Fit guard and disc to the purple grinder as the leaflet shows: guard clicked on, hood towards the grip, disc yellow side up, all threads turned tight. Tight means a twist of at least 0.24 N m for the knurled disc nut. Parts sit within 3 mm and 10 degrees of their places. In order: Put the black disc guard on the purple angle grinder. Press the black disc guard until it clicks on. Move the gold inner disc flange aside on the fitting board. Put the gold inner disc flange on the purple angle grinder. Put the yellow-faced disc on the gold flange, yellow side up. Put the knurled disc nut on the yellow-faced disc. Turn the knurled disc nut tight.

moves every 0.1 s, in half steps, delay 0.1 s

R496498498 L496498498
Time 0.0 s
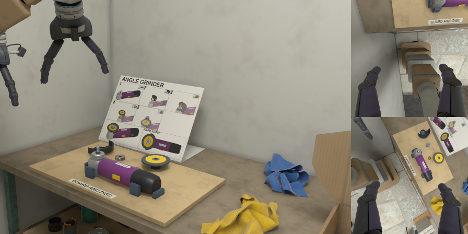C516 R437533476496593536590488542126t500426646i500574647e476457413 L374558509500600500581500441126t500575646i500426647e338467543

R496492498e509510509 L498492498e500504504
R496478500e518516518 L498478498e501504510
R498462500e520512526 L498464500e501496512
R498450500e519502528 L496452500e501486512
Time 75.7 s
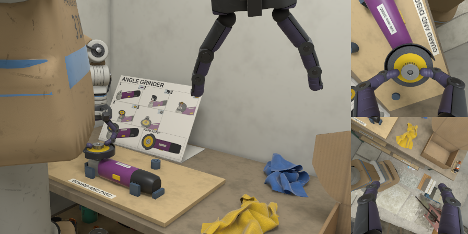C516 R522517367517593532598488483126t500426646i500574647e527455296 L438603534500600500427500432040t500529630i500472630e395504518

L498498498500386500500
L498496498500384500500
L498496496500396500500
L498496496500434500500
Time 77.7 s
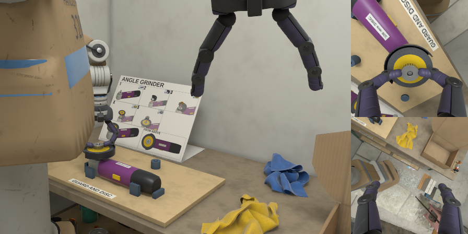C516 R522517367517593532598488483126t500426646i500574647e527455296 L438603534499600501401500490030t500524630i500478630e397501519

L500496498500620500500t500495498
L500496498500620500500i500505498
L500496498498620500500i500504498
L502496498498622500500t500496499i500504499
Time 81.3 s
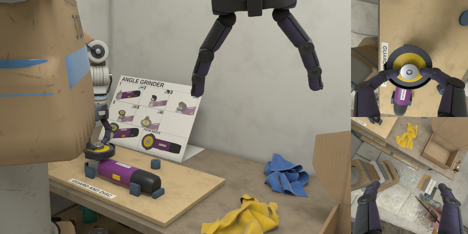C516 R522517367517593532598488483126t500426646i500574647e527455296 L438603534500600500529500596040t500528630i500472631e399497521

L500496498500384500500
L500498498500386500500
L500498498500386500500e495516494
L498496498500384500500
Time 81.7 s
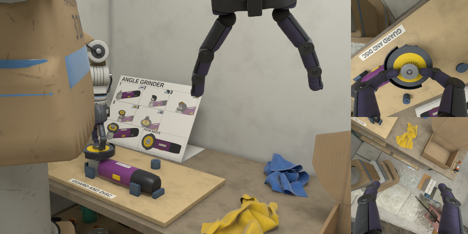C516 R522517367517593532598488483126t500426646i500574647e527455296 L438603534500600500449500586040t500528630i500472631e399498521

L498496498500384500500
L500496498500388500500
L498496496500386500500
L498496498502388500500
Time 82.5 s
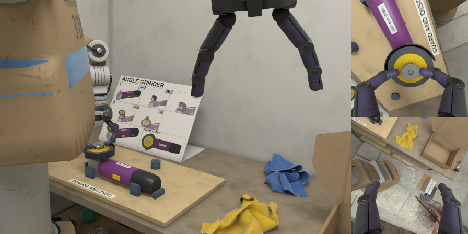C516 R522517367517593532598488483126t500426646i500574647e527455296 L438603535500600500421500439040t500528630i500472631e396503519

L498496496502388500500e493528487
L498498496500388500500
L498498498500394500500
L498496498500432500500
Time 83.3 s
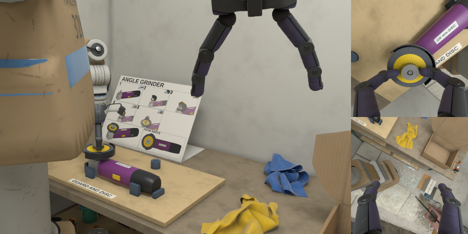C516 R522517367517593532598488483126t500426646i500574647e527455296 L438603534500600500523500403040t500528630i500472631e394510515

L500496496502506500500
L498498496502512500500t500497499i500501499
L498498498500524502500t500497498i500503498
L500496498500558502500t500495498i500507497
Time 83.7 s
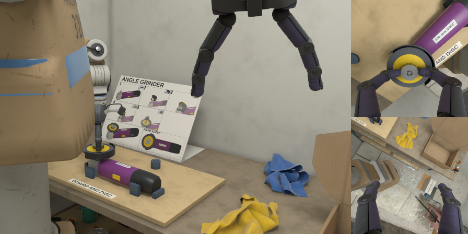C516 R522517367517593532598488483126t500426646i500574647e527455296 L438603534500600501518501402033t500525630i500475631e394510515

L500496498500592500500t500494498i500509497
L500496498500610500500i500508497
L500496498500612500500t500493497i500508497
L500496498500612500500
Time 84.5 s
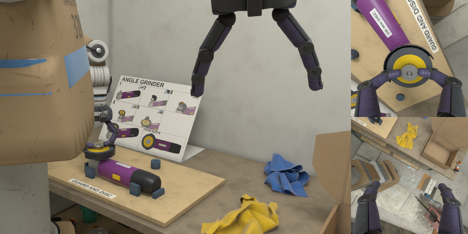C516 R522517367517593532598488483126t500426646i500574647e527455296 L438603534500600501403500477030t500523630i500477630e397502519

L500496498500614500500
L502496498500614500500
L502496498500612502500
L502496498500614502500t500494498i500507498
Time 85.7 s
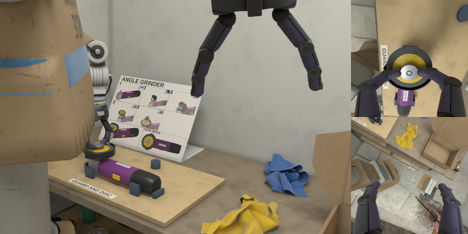C516 R522517367517593532598488483126t500426646i500574647e527455296 L438603534500600500563500578030t500523630i500476630e399496521

L500496496500614502500
L500496496500614502500i500506498
L500498496500614500500
L500498496500612500500
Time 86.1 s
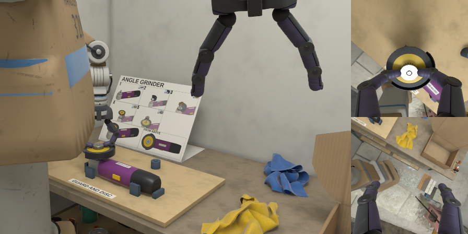C516 R522517367517593532598488483126t500426646i500574647e527455296 L438603534499600500599501516031t500523630i500476630e400496522

L498496496500610500500
L498496498500612500500
L498496498500606500500
L498496498500568500500
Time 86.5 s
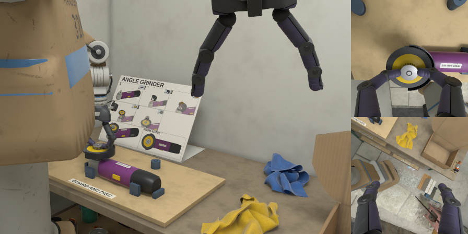C516 R522517367517593532598488483126t500426646i500574647e527455296 L438603534500600500579500439031t500523630i500476630e401496522

L498496498500526500500
hold
hold
L498496498500498500500t500496498i500505498
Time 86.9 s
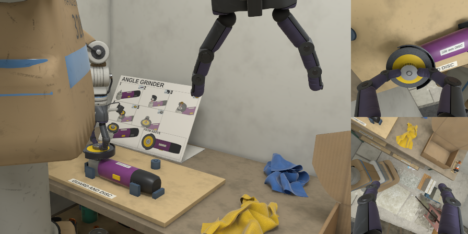C516 R522517367517593532598488483126t500426646i500574647e527455296 L438603534500600500557500418031t500523630i500476630e401495522

L496496498500488498500t500499499i500502499
L496496498500450498500t500501500i500499500
L496496498500410498500t500503500i500497500
L498498498500390500500t500503500i500496500
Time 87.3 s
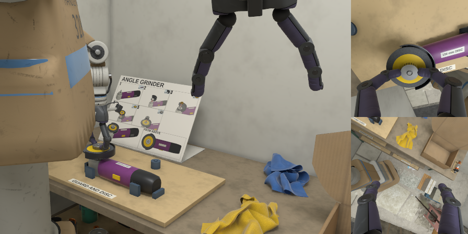C516 R522517367517593532598488483126t500426646i500574647e527455296 L438603534500600500570500428032t500524630i500476630e400495522

L498498498500388500500
L500496498500388500500
L500496498500386500500t500501500
L500496496500388500500
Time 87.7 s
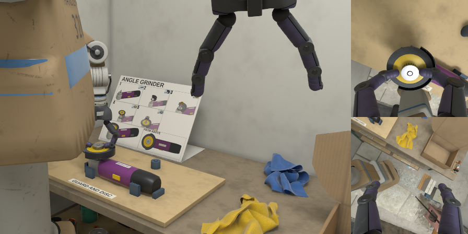C516 R522517367517593532598488483126t500426646i500574647e527455296 L438603534500600500600500502039t500527630i500472630e400496522

L500496496500390500500t500501500
L498496496500386500500
L498498496500388500500
L500496496500388500500
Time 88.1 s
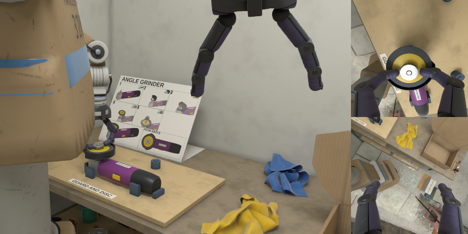C516 R522517367517593532598488483126t500426646i500574647e527455296 L438603534500600500566500575040t500528630i500472630e400496521

L500496498500386500500
L498496498500386500500
L498498498500386500500
L498498498500386500500
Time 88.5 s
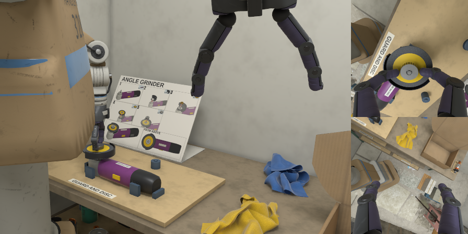C516 R522517367517593532598488483126t500426646i500574647e527455296 L438603534500600500478500598040t500528630i500472630e399498521

L500496498500388500500
L500496498500386498500
L500496496500388498500
L498496496500388500500e495518494
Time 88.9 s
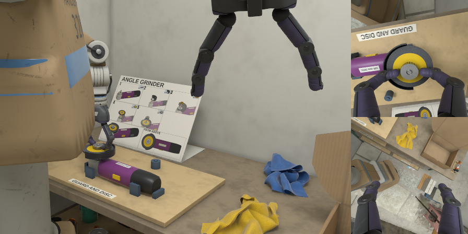C516 R522517367517593532598488483126t500426646i500574647e527455296 L438603534500600500419500559040t500528630i500472630e398499520

L498496498500388500500
L498498498500386500500
L498496498500386500500
L498496498500388500500
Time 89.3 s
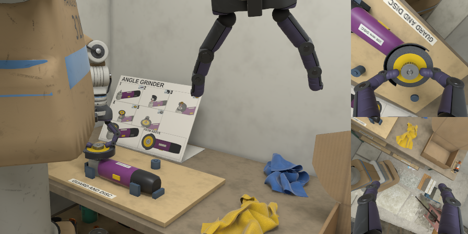C516 R522517367517593532598488483126t500426646i500574647e527455296 L438603534500600500405500469040t500528630i500472630e397502519

L498496498500396500500
L498498496500434500500
hold
hold
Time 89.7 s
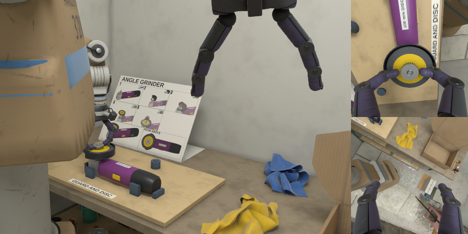C516 R522517367517593532598488483126t500426646i500574647e527455296 L438604534500600500439500420040t500528630i500472630e396504518

hold
Lt500495500i500505500
L500496496500506500500
L500496496500514500500t500495500i500505500
L500496498502526500500t500502500i500505500
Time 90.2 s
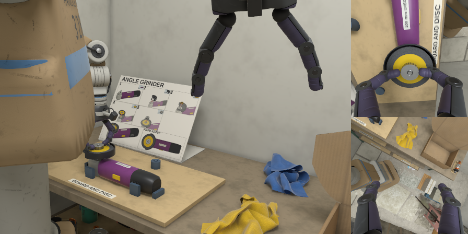C516 R522517367517593532598488483126t500426646i500574647e527455296 L438604534500600500437500422033t500525630i500476630e396504518

L500496498502560500500t500499498i500505498
L500496498500598500500t500490495i500516492
L498496496500616500500t500483491i500524485
L498494496500620500500t500482490i500526484
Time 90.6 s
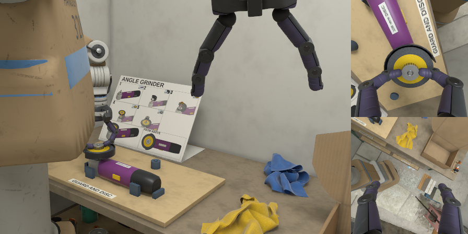C516 R522517367517593532598488483126t500426646i500574647e527455296 L438604534500600500411500454030t500525630i500478630e397503519

L498494496500620500500t500480490i500527484
L500494496500622500500
L500494496500620500500i500528483
L500496496500622500500
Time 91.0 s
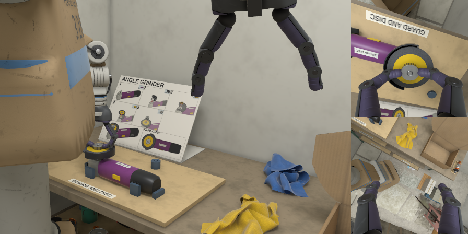C516 R522517367517593532598488483126t500426646i500574647e527455296 L438604534500600500408500540029t500524630i500478630e398500520

L500496498502622500500
L500494498502616500500
L500494498500594500500
L500496498500570500500
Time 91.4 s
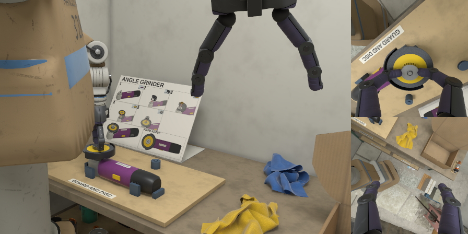C516 R522517367517593532598488483126t500426646i500574647e527455296 L438604534500600500481500598029t500524630i500478630e399498521

L500496498500558500500
L500494498500556500500
L500494496500556500500
L500496496502558500500
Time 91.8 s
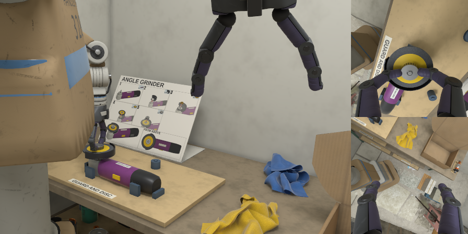C516 R522517367517593532598488483126t500426646i500574647e527455296 L438604534500600500519500598029t500524630i500478630e399497521

L500494496502556500500
L500494496500556500500
L500496498500556500500
L500494496500554500500
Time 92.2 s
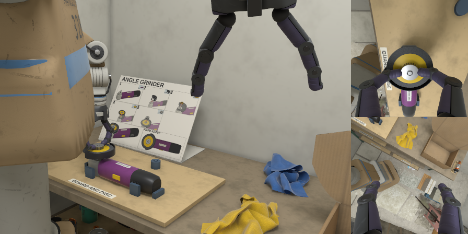C516 R522517367517593532598488483126t500426646i500574647e527455296 L438604534500600500558500581029t500524630i500478630e399497521

L500494496500556500500
L500494496500558500500
L500494496500556500500
L500494496502556500500
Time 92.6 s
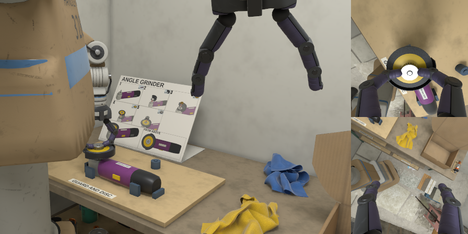C516 R522517368517593532598488483126t500426646i500574647e527455296 L438604534500600500589500547029t500524630i500478630e400496522

L500494496502556500500
L500494496500556500500
L500494496500558500500
L500494496500556500500
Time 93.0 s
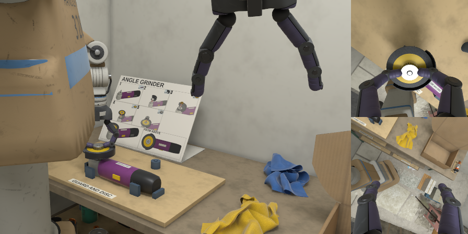C516 R522517367517593532598488483126t500426646i500574647e527455296 L438604534500600500599500513029t500523630i500478631e400496522

L500494496500542500500
L500496496500528500500
L498496498500498500500
hold
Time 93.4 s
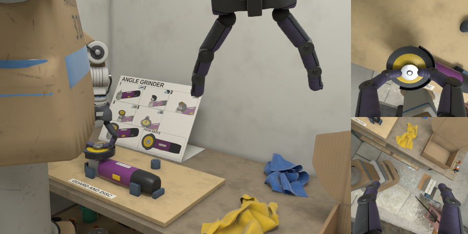C516 R522517367517593532598488483126t500426646i500574647e527455296 L438604534500600500599500483029t500523630i500478631e400496522

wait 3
Lt500484491i500525485
L498494496t500493497i500512495
L498492496t500501500i500500501
L500488496t500503500i500497500
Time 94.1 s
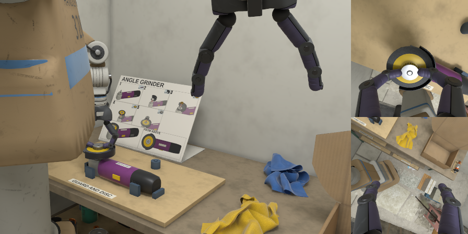C516 R522517367517593532598488483126t500426646i500574647e527455296 L438604534500600500599500487030t500524630i500478631e400496522

L500476496t500504500i500495500
L498462496502500500500t500510501i500489500
L495456492508500497500t500507501i500491501
L495452486516500497500
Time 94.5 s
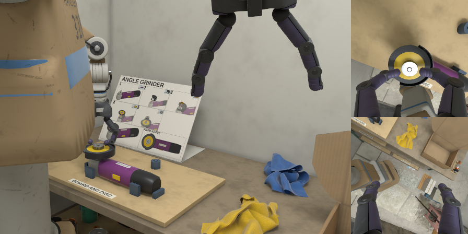C516 R522517367517593532598488483126t500426646i500574647e527455296 L438598534500600502599500487046t500532631i500470632e399489523

L492448475528500494500i500499500
L489442465537500491500
L488440459539500488500
L491442463537500489500
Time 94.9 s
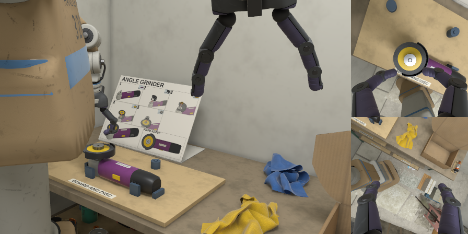C516 R522517367517593532598488483126t500426646i500574647e527455296 L437589530504598520599498487051t500534632i500467632e398478523

L494454472529500491500
L492468481522500494500
L495484490512500497500
L498494496
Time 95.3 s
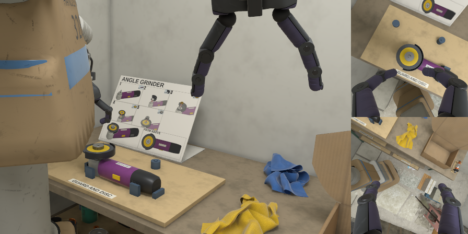C516 R522517367517593532598488483126t500426646i500574647e527455296 L435579524511590541599494486050t500534632i500467632e398473523

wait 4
L498498498
hold
hold
L498498496
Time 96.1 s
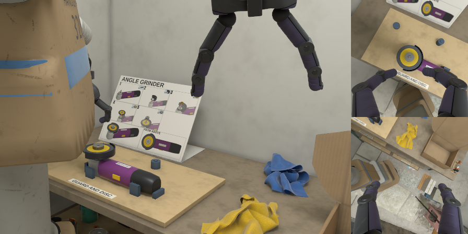C516 R522517367517593532598488483126t500426646i500574647e527455296 L435579524511590542599494486050t500534632i500467632e398474523

hold
hold
hold
hold
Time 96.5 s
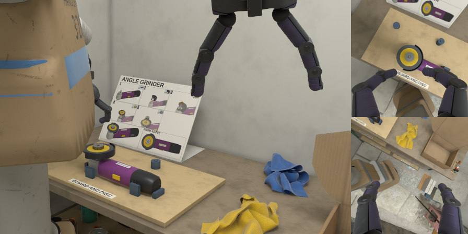C516 R522517367517593532598488483126t500426646i500574647e527455296 L435579524511590542599494486050t500534632i500467632e398474523

hold
hold
hold
hold
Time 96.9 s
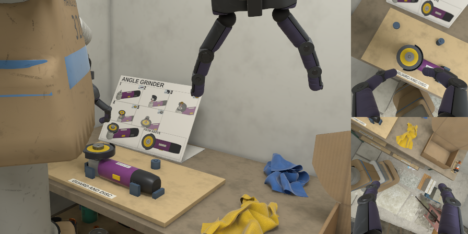C516 R522517367517593532598488483126t500426646i500574647e527455296 L435579524511590542599494486050t500534632i500467632e398474523

done
